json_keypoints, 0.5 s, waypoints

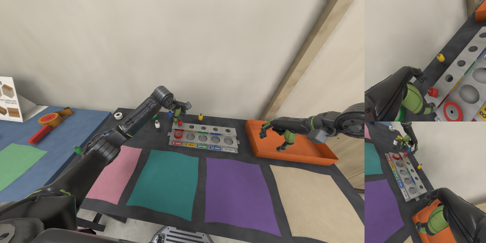R 441 -286 1018, 0 0 -100, 84 55 0, 52, tips 15 13 125, 24 80 126, 6 81 126, -10 40 66, -21 39 59. L 601 103 943, 0 0 -100, -95 30 0, 63, tips 15 -8 124, 24 -86 125, 6 -86 125, -10 -41 65, -21 -40 59. Base. Head 9 43. Camera 105 11 1397, 72 11 -69, 15 -99 0
{"right": {"points": [440.2, -286.0, 1137.8, 410.6, -306.1, 1017.8, 470.8, -266.8, 1017.9], "thumb": [15.4, 13.4, 124.7], "index": [23.7, 80.1, 125.7], "middle": [5.8, 80.7, 125.8], "ring": [-9.7, 40.4, 66.0], "little": [-21.1, 38.9, 59.4]}, "left": {"points": [600.8, 102.9, 1063.2, 561.2, 115.0, 943.2, 640.0, 90.4, 943.1], "thumb": [14.7, -8.4, 124.3], "index": [23.9, -85.8, 125.4], "middle": [5.9, -86.0, 124.9], "ring": [-9.6, -40.8, 64.7], "little": [-21.1, -39.8, 58.9]}, "base": [0.0, 0.0, 0.000], "head": [0.150, 0.758]}

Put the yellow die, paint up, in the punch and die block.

{"right": {"points": [440.0, -285.9, 1137.9, 410.5, -306.1, 1017.9, 470.8, -266.8, 1018.0], "thumb": [15.3, 12.7, 124.7], "index": [23.7, 80.4, 125.7], "middle": [5.8, 80.5, 125.8], "ring": [-9.7, 40.6, 65.5], "little": [-21.6, 38.9, 59.3]}, "left": {"points": [615.3, 153.7, 1106.4, 572.2, 163.0, 986.7, 656.5, 144.1, 986.0], "thumb": [14.8, -6.1, 124.2], "index": [23.9, -87.5, 125.2], "middle": [5.8, -87.8, 124.8], "ring": [-9.7, -39.8, 66.4], "little": [-21.2, -38.8, 59.8]}, "base": [-0.1, 0.1, 0.000]}
